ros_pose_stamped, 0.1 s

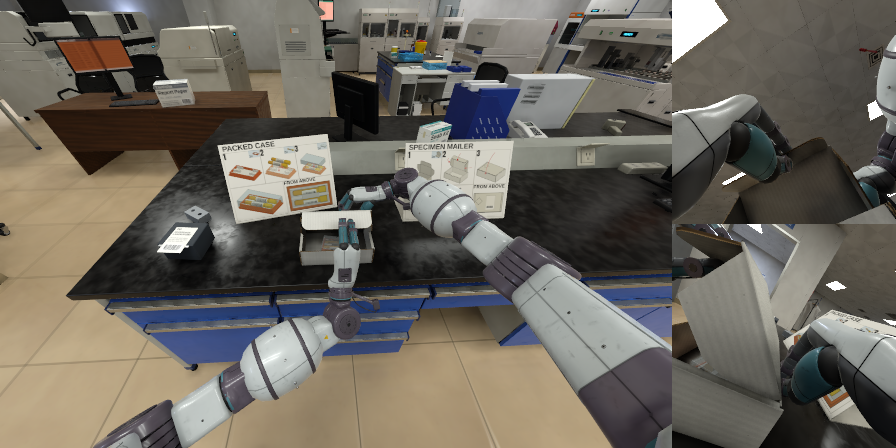R 852 -103 57, -3 51 -86, 10 86 51, 0, tips 21 50 153, 30 65 155, 6 63 154. L 683 -84 167, 98 -8 16, 16 -2 -99, 0, tips 21 -49 152, 30 -68 156, 6 -69 155. Base. Camera 197 -7 623, 74 -7 -67, -9 -100 0
right_pose: {position: {x: 0.8517, y: -0.1035, z: 0.0570}, orientation: {x: -0.045, y: -0.963, z: -0.264, w: 0.028}}
right_gripper: {position: 0.0000}
right_thumb: {thumb_x: 0.0207, thumb_y: 0.0499, thumb_z: 0.1529}
right_index: {index_x: 0.0298, index_y: 0.0650, index_z: 0.1546}
right_middle: {middle_x: 0.0060, middle_y: 0.0634, middle_z: 0.1541}
left_pose: {position: {x: 0.6835, y: -0.0836, z: 0.1674}, orientation: {x: -0.441, y: 0.475, z: -0.561, w: 0.514}}
left_gripper: {position: 0.0000}
left_thumb: {thumb_x: 0.0211, thumb_y: -0.0490, thumb_z: 0.1524}
left_index: {index_x: 0.0298, index_y: -0.0684, index_z: 0.1558}
left_middle: {middle_x: 0.0062, middle_y: -0.0693, middle_z: 0.1548}
base: {forward: 0.0000, left: 0.0000, turn_left: 0.000}

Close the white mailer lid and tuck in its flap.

right_pose: {position: {x: 0.8506, y: -0.1030, z: 0.0558}, orientation: {x: -0.043, y: -0.963, z: -0.263, w: 0.028}}
right_thumb: {thumb_x: 0.0218, thumb_y: 0.0511, thumb_z: 0.1517}
right_index: {index_x: 0.0298, index_y: 0.0628, index_z: 0.1538}
right_middle: {middle_x: 0.0060, middle_y: 0.0632, middle_z: 0.1540}
left_pose: {position: {x: 0.6865, y: -0.0829, z: 0.1649}, orientation: {x: -0.443, y: 0.478, z: -0.559, w: 0.513}}
left_gripper: {position: 0.0073}
left_thumb: {thumb_x: 0.0231, thumb_y: -0.0410, thumb_z: 0.1533}
left_index: {index_x: 0.0298, index_y: -0.0694, index_z: 0.1558}
left_middle: {middle_x: 0.0062, middle_y: -0.0703, middle_z: 0.1548}
base: {forward: -0.0002, left: -0.0001, turn_left: 0.000}
